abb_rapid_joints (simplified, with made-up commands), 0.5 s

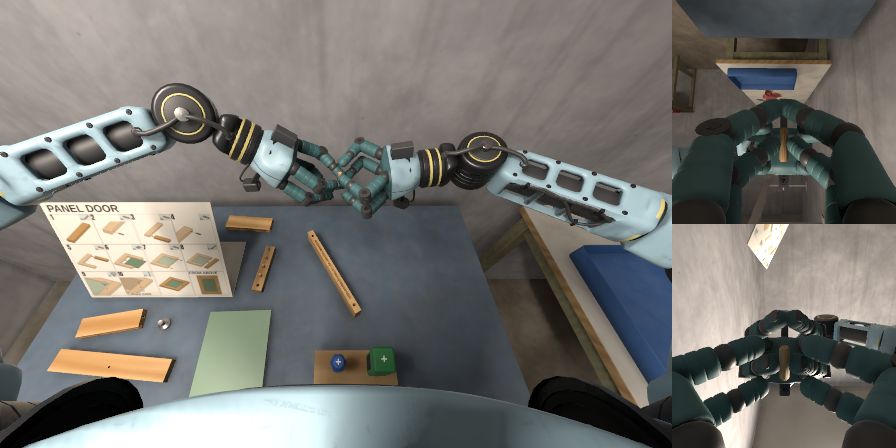R joints 72 60 -80 118 -28 34 14, 417 1 431, 0 99 -17, -100 0 0, 24, tips 19 -20 109, 19 20 109, -19 20 109, -19 -20 109. L joints 87 55 -81 118 -59 48 53, 416 6 421, 0 -82 -57, 100 0 0, 0, tips 19 5 131, 19 -8 131, -19 -10 131, -19 10 131. Torso joints 832. Base. Head 0 55. Camera 126 0 721, 57 0 -82, 0 -100 0
T_ROB_R: MoveAbsJ [72.5,59.5,-79.7,117.8,-27.8,33.7,14.4], v10, fine, tool0;
T_ROB_R: g_MoveTo 23.8;
T_ROB_R: Set_thumb [18.6,-20.3,109.1];
T_ROB_R: Set_index [18.6,19.6,109.1];
T_ROB_R: Set_middle [-18.6,20.1,109.0];
T_ROB_R: Set_ring [-18.6,-19.6,109.0];
T_ROB_L: MoveAbsJ [87.0,54.8,-81.5,118.0,-59.1,48.2,53.1], v10, fine, tool0;
T_ROB_L: g_MoveTo 0.0;
T_ROB_L: Set_thumb [18.5,4.8,130.9];
T_ROB_L: Set_index [18.6,-8.0,130.8];
T_ROB_L: Set_middle [-18.6,-10.0,131.3];
T_ROB_L: Set_ring [-18.6,10.3,131.4];
Set_torso [832.1];
Set_base [0.0,0.0,0.0];
Set_head [-0.1,55.1];

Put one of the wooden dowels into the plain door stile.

T_ROB_R: MoveAbsJ [71.7,64.5,-77.7,118.5,-25.9,38.0,12.6], v40, fine, tool0;
T_ROB_R: g_MoveTo 29.9;
T_ROB_R: Set_thumb [18.6,-23.1,109.0];
T_ROB_R: Set_index [18.6,23.4,109.0];
T_ROB_R: Set_middle [-18.6,23.2,108.9];
T_ROB_R: Set_ring [-18.6,-23.4,108.8];
T_ROB_L: MoveAbsJ [86.8,54.8,-81.7,118.3,-59.5,47.9,53.1], v10, fine, tool0;
T_ROB_L: Set_thumb [18.5,2.5,129.8];
T_ROB_L: Set_index [18.6,-5.0,129.8];
T_ROB_L: Set_middle [-18.6,-4.4,129.3];
T_ROB_L: Set_ring [-18.6,4.4,129.3];
Set_head [0.1,55.1];
